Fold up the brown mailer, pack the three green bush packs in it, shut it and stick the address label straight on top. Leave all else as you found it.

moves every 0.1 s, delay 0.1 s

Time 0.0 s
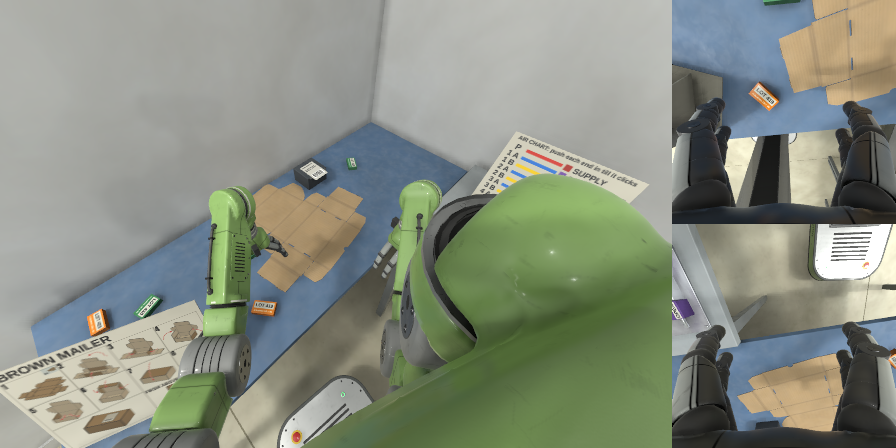C553 R544665349500600500420500440126t518426647i518574647m482574647r482426647e530625277 L441666345500600500580500560126t518574647i518426647m482426647r482574647e447624271 E463552

R500499498 L500499498
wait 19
Re501507503 Le500499501
Re501510504
hold
hold
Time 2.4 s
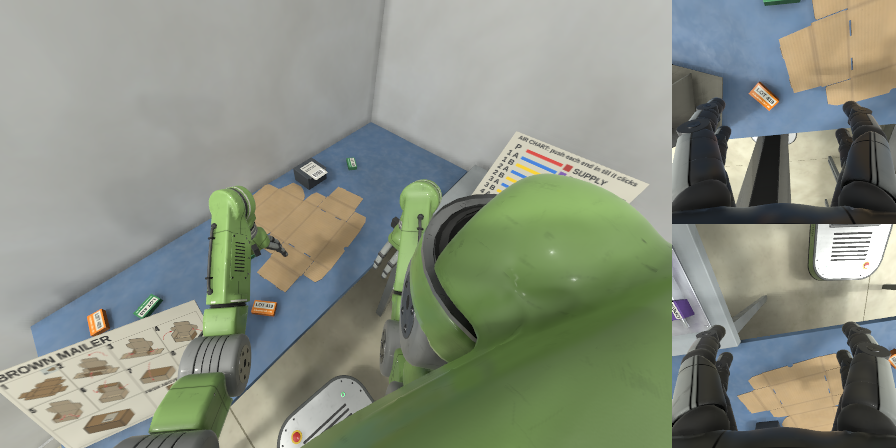C553 R544664349500600500420500440126t518426647i518574647m482574647r482426647e531627277 L441666345500600500580500560126t518574647i518426647m482426647r482574647e447624271 E463552

hold
hold
B500499500
B500494501
B500487502
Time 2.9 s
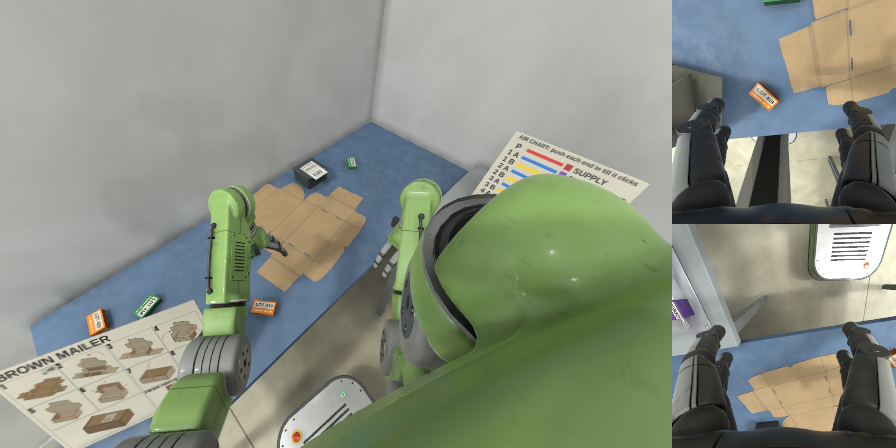C553 R544664349500600500420500440126t518426647i518574647m482574647r482426647e531627277 L441665345500600500580500560126t518574647i518426647m482426647r482574647e447623271 E463552

R501500500 B499480504
B499473505
B499466506
B499460507
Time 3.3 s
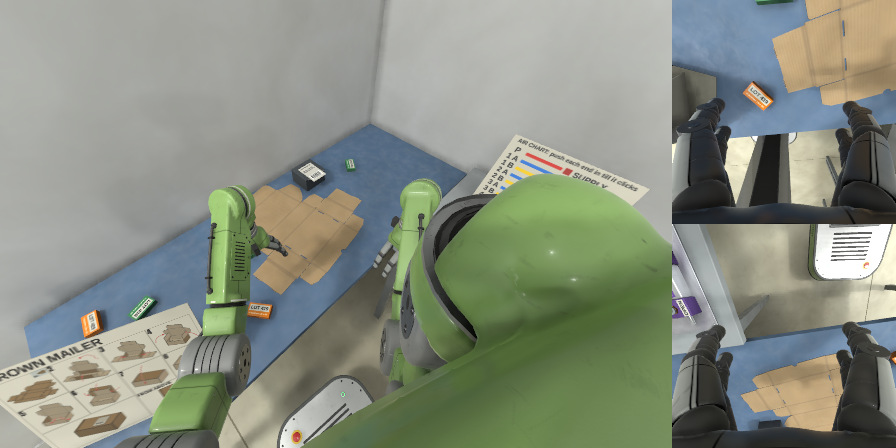C552 R545664349500600500420500440126t518426647i518574647m482574647r482426647e532627278 L442665345500600500580500560126t518574647i518426647m482426647r482574647e448624271 E463552

B499455508
B499450509
B498446510
B498443511
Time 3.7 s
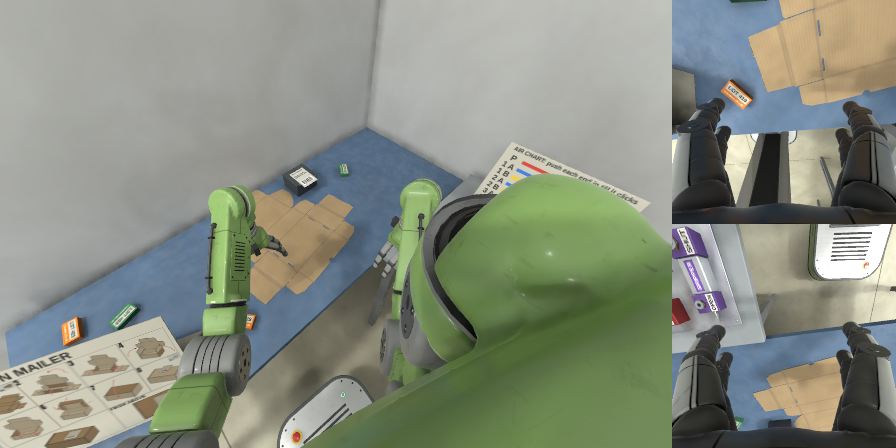C552 R544664349500600500420500440126t518426647i518574647m482574647r482426647e531627278 L442665345500600500580500560126t518574647i518426647m482426647r482574647e447623271 E463552

B498440511
B499438511
B499439511
B499439511
